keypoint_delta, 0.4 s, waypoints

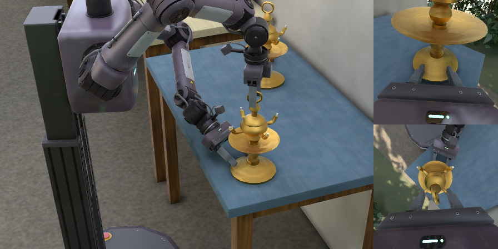R 162 852 1446, 0 100 0, 28 0 96, 56. L 121 1092 1480, 66 49 -57, -66 1 -75, 56. Base. Camera 1910, -2 54 84, 100 4 0

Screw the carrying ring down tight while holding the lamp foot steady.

R501500500515499534483500464 L501504500500503504495504496 B500500500
